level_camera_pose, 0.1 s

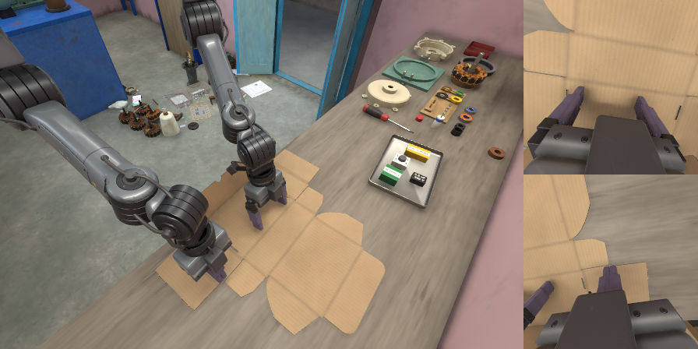R -83 565 196, 19 97 -13, -63 2 -78, 0. L 35 612 379, 19 97 -16, -65 0 -76, 94. Base. Camera 1409, 1 77 64, 100 -2 0
R479641299519597487437502422000 L509653345519597484435500424094 B500500500

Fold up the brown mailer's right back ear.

R482647295517598487437500422004 L507656346518597485434500424094
